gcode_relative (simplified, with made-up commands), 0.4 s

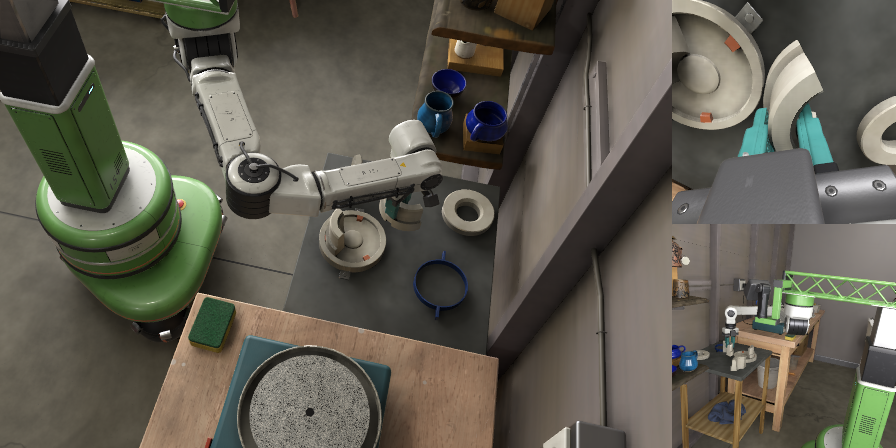R 787 -130 92, 0 0 -100, 54 84 0, 26. Base. Camera 753 -964 1266, -7 54 -84, 98 20 5

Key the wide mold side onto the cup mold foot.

G91 G1 X-4.0 Y-28.7 Z0.8 A0.0 B0.2 C15.9 S15.4
